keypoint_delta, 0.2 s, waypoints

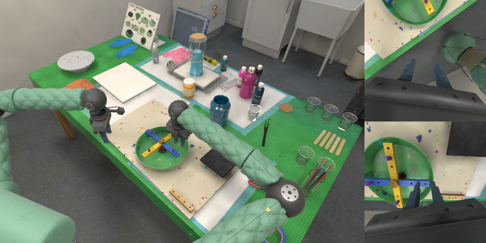R -17 879 712, 0 100 1, 87 0 -49, 27. L -332 789 676, 0 100 0, 0 0 -100, 46. Base. Camera 1061, 0 72 69, 100 0 0

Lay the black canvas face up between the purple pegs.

R581515499510501506489500493 L599536507502499507502499493 B501500500
